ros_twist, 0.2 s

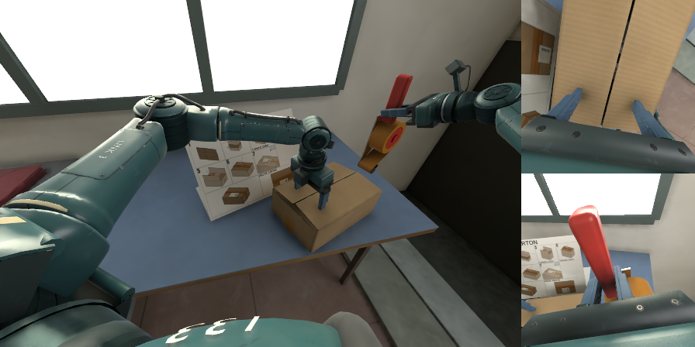R 756 -104 323, 58 73 -37, 81 -57 14, 22. L 525 53 130, 13 -9 -99, -57 -82 0, 89. Base. Head 23 39. Camera 108 33 526, 72 30 -63, 39 -92 0

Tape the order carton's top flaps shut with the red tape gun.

right_twist: {linear: {x: 0.000, y: 0.000, z: 0.000}, angular: {x: 0.00, y: 0.00, z: 0.00}}
right_gripper: {position: 0.000}
left_twist: {linear: {x: -0.002, y: -0.001, z: -0.022}, angular: {x: 0.00, y: 0.00, z: 0.00}}
left_gripper: {position: 0.090}
cmd_vel: {linear: {x: 0.000, y: 0.000}, angular: {z: 0.00}}
head: {pan: 0.00, tilt: 0.00}
